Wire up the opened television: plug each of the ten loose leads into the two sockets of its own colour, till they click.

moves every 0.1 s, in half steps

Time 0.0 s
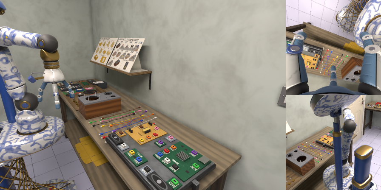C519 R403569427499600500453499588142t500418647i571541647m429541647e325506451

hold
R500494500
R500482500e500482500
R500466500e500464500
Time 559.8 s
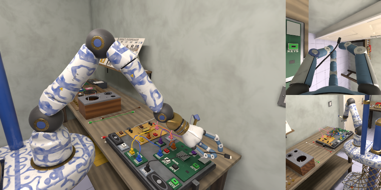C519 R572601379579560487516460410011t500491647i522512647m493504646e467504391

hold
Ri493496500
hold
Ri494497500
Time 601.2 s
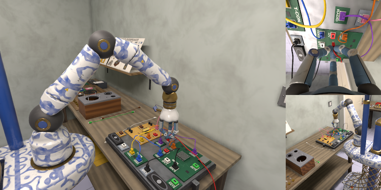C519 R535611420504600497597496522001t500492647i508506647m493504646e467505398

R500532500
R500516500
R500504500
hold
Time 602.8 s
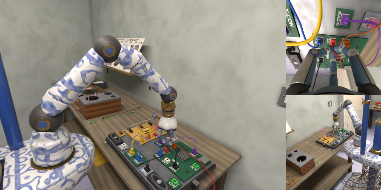C519 R534621421504600498597496522001t500492647i508506647m493504646e471508399

R503504499
hold
hold
hold
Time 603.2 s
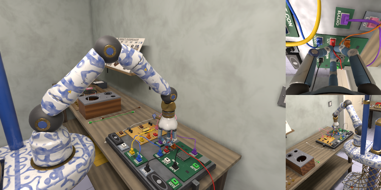C519 R534621421504600498597496522001t500492647i508506647m493504646e471509399

R501500498
R501502496
R501504496
R501504498
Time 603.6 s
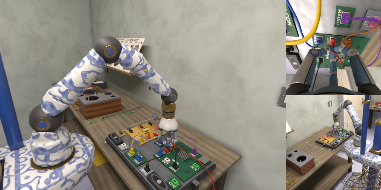C519 R535622420504600498597496522001t500492647i508506647m493504646e472509399

R501502498
R501502498
R501502498
R500504500i497497498
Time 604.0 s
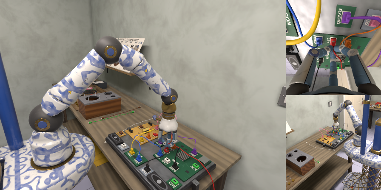C519 R535622420504600498597496522001t500492647i508506647m493504646e472509398

R499504502i495494497
R499504504i492492495
R497504503500502500500t500501499i490490494
Ri489489493
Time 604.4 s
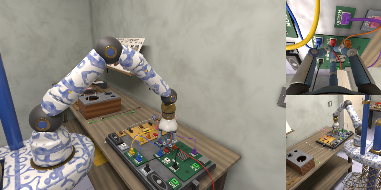C519 R534623420504600498598496521001t500491647i507504647m493504646e472509399

Rt500503498i487488491
Rt500505498i486489490
Rt500507497i484489488
hold
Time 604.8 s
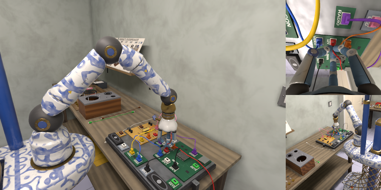C519 R534623420504600498598496521001t500490647i507503647m493503646e472509399

R499504502
hold
R501504503
R501506503
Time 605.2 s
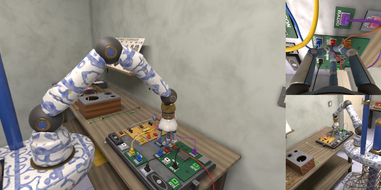C519 R534623421504600498598496521001t500491647i507504647m493504646e472510399

R500510500
R500512500t500503500i497499498
R500516500t500504500i496499497m502499499
R500520500t500504500i494497496m503498498
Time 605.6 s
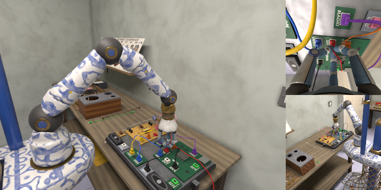C519 R534624421504600498598496521001t500493647i507506646m493505646e473510399

R498520499t500504499i492494494m505497497
R500520500t500503499i495495497m506495497
R502522501t500501499i495494497m507494496
R502524501
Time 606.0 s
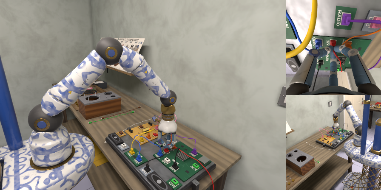C519 R534625421505600498598496521000t500492646i508506646m494504646e473510399

Rt500499500i497496499m501498500
R499522502i495495498m502498499
Ri493493498m503498500
Rt500501501i491492497m504498500
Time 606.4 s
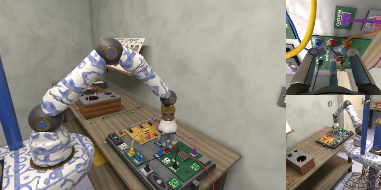C519 R534625421505600498598496521001t500491646i507504646m493503645e473510400

Rt500502501i495494499m505498500
R498516499t500504501i494494497m504499500
R498510499t500505499i493494495
R500504500t500506498i493494495
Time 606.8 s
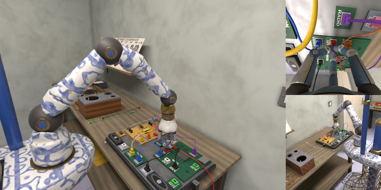C519 R534624421505600498598496521000t500491648i508505648m494503647e473510399

R500500500t500506496i494494495m503499498
R500500500
Rt500503496i496496496
Ri495496496
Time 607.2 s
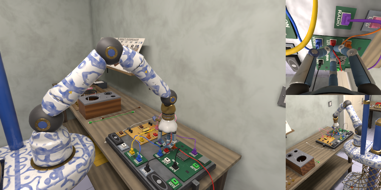C519 R534624421504600498598496521001t500491647i508504647m494503646e472510399

Rt500504495i493495495
Rt500495498i497498497m499501500
Rt500494499i499499498m496503500
Rt500493499i501500498
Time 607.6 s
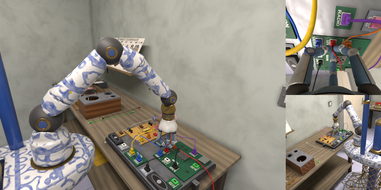C519 R534624421504600498598496521005t500486645i508504646m492504646e473510399

Rt500491501i503501500m497502500
Rt500490501i504501501m499500500
Rt500488502i502501502
Rt500489501m500500501
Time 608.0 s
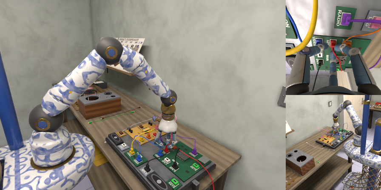C519 R534624421504600498598496521016t500474646i511505647m490505646e473510399

Rt500492501
Ri499500500
Rm500501500
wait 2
R506500500500534500500
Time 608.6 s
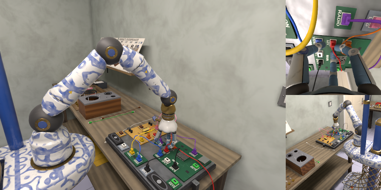C519 R534624421504600498598496521020t500468647i510506647m490506647e473510399

R513500500500568500500
R509500499500578500500
R504500495500580500500
R498500495500580500500
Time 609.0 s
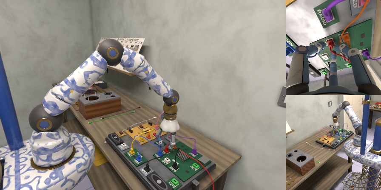C519 R536624420502600496594496466020t500468647i510505647m490506647e473512405

R498500495500580500500
R498500495500580500500
R496500494500580500500
R495500496500580500500
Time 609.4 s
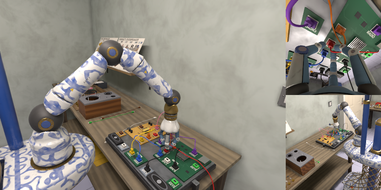C519 R535624419500600495563496423020t500468647i510505647m490506647e472513409

R494500498500574500500
R496500499500546500500
hold
hold
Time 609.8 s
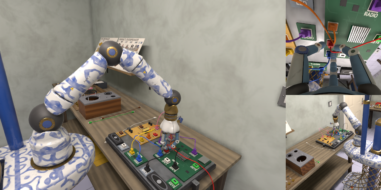C519 R535624418498600495525496403020t500468647i510505647m490506647e471513412

hold
hold
hold
Ri495498499m505497499
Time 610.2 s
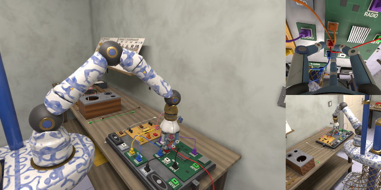C519 R535624418498600495525496403020t500468647i510505647m490506647e471513412

hold
hold
Rm502499499
Ri498499499
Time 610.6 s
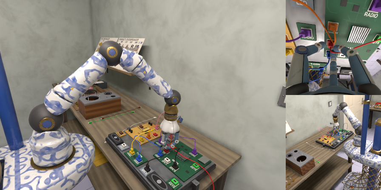C519 R535624418498600495525496403015t500468647i507504647m493504646e471513412

hold
hold
hold
hold
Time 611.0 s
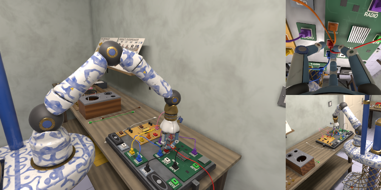C519 R535624418498600495525496403015t500468647i507503646m494503646e471513412

R507494498
R515488499
R522484497
R525480496
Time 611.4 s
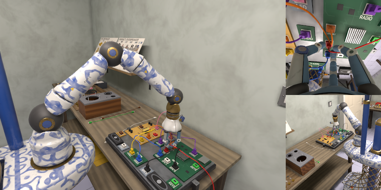C519 R538622418498600495525496403015t500468647i507503646m493503646e472514412

R527476495
R529472496499502496500
R529476496494502481500
R530480494487504465500
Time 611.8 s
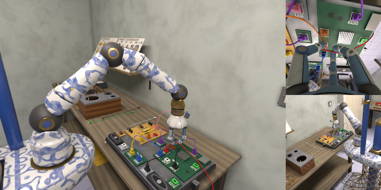C519 R544617417504600494524493403016t500468647i506502646m492504647e472514412

R529484491484506451500
R529490489483506443500
R530496488483504441500
R530500488483504441500
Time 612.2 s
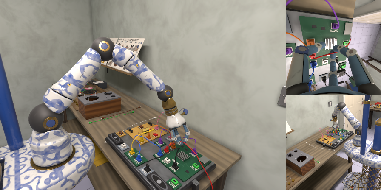C519 R552615415541589482513474404015t500468647i506502646m492503647e461510422

R526504486484504445500
R524506487487502453500
R524506487491502467500
R519504488494502481500
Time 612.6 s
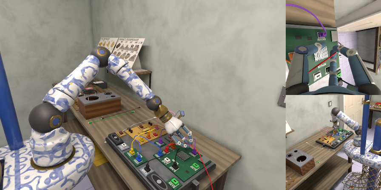C519 R558615412566570474502464407015t500468647i506502646m492503646e454521441

hold
R501502498499500497500
hold
R501500498
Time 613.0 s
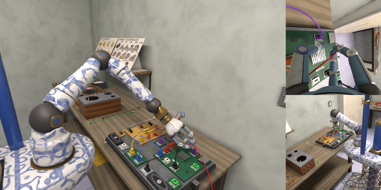C519 R560615411570566473499463407015t500468647i506503646m493503646e454524443

R501500498
hold
Rt500506503
hold
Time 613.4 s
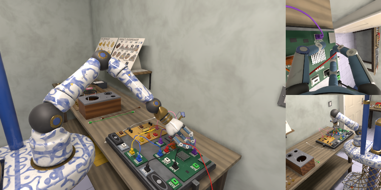C519 R560615411570566473499463407013t500471648i506503646m493503646e454524443

Rt500506503
Rt500510500
Rt500512499
Rt500514497
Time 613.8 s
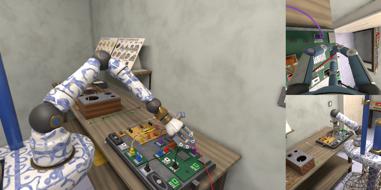C519 R560615411570566473499463407005t500483649i506503646m493503646e454524443

Rt500512497
Rt500507498
hold
hold
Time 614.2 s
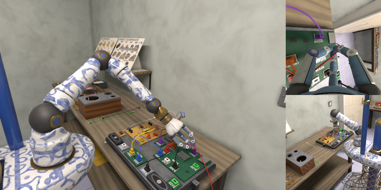C519 R560615411570566473499463407001t500490647i506503646m493504646e454524443

Ri505504500
hold
Ri506504500
Ri506503500
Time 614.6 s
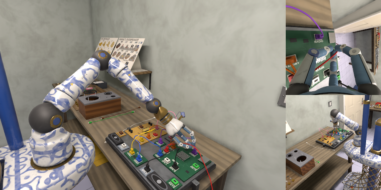C519 R560615411570566473499463407004t500491647i512507646m493504646e454524443

Ri507504500
Ri507504501
Ri507504501
hold
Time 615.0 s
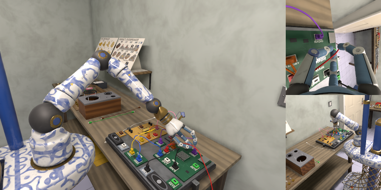C519 R560615411570566473499463407010t500491647i519511646m493504646e454524443

hold
hold
R506498496
R514498490
R521498484500502500500
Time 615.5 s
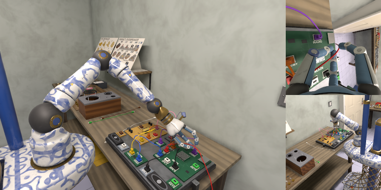C519 R561615410570566473499462407011t500491647i521512647m493504646e455524443

R525498484500504500500
R530496481501506498500
R534496476499506497500
R537496473499508497500
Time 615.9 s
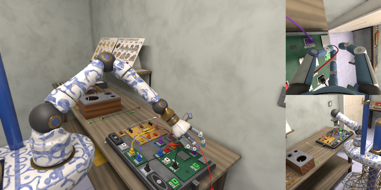C519 R567615406569565470495462407011t500491647i521512647m493504646e460526440

R537496473500508500500
R534496476500506500500
R529496479499504497500
R525496484499504497500
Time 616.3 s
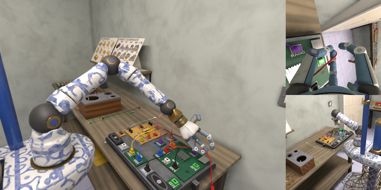C519 R575614400568565466490462408011t500491647i521512647m493503646e466529438

R520496486
R510498491
hold
hold
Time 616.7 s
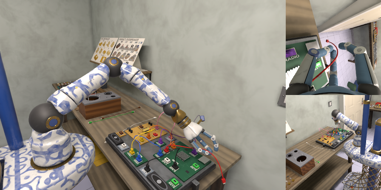C519 R578613398568564465489462408011t500491647i521512647m493504646e468530437

hold
hold
hold
hold
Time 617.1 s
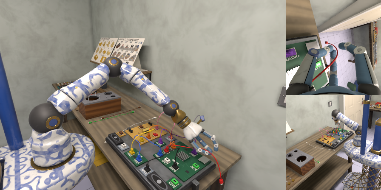C519 R578613398568564465489462408011t500491647i521512647m494504646e468530437

hold
hold
hold
hold
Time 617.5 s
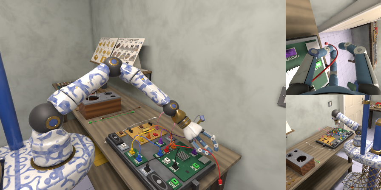C519 R578613398568564465489462408011t500491647i521512647m494504646e468530437

hold
hold
hold
hold
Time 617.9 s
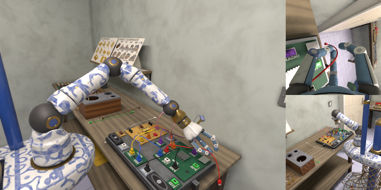C519 R578613398568564465489462408011t500491647i521512647m494504646e468530437

hold
R510498497488500517500
R517494493476502532500e532514477
R523492489473504533500
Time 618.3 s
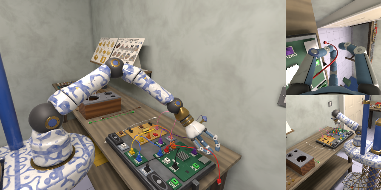C519 R579613397560568458494452412011t500491647i521512647m493504646e471532434

R526490486477504528500
R530490483487502519500
R533490478497502508500
R534490476501504503500
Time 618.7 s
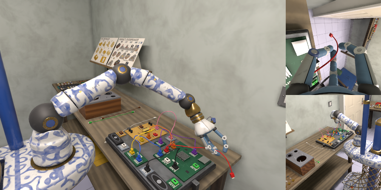C519 R586611393549571449499443418011t500491647i521512647m494504646e479537428

R536490477
R536490477502502501500
R532488476505502498500
R529488479510500489500
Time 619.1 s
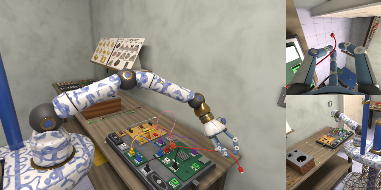C519 R593609388547572450497444417011t500491647i521512647m494504646e486541421

R524492481516498480500
R516494485519498477500
R511494487518498479500
R507496492512500485500
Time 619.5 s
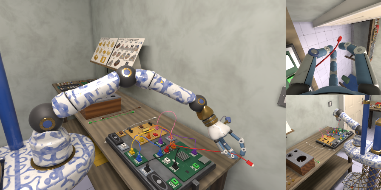C519 R598608385558570459491456411011t500491647i521512647m494504646e485537418

hold
hold
hold
hold
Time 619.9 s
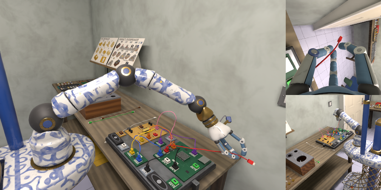C519 R598608385560570461489458410011t500491647i521512647m494504646e485536418

hold
Ri494496500
hold
hold
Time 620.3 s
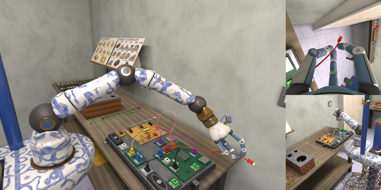C519 R598608385560570461489458410008t500491647i518510647m494504646e485536418

hold
Ri499500500
hold
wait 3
R512500491501496496500
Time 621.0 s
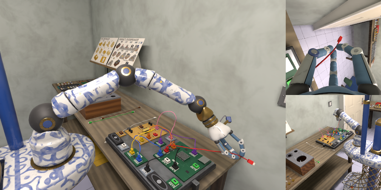C519 R598608385560570461489458410006t500491647i515509647m494504646e485536418

R523500485504492495500
R525500484506492494500
R523498485507492492500
R517498489
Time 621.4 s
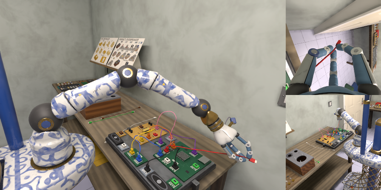C519 R603608382565568467492462408006t500491647i515509647m494504646e487536412

R513498492503498497500
R508500495501498498500
R503500499
R492500504
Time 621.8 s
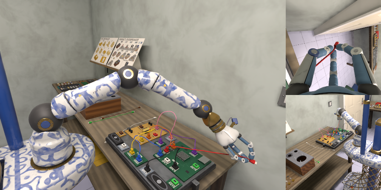C519 R605608381566568468493463407006t500491647i515509647m494504646e488536410

R487498508
R489500507
hold
hold
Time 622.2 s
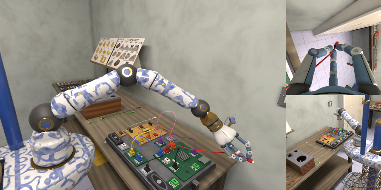C519 R603608382567568468493463407006t500491647i515509647m494504646e487535412

hold
hold
Ri496498501
hold
hold
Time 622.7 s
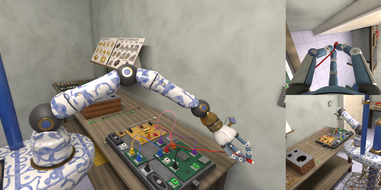C519 R603608382566568468493463407004t500491647i513508648m494504646e487535412

Ri495497499
Ri495497499
hold
hold
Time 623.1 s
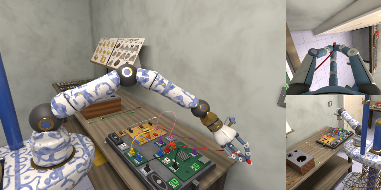C519 R603608382566568468493463407002t500491647i509506648m494504646e487535412

hold
hold
hold
hold
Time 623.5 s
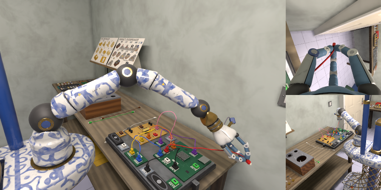C519 R603608382566568468493463407001t500491647i509505648m494504646e487535412

R491490512
R480480525
R473472535499498502500
R471466538499498504500
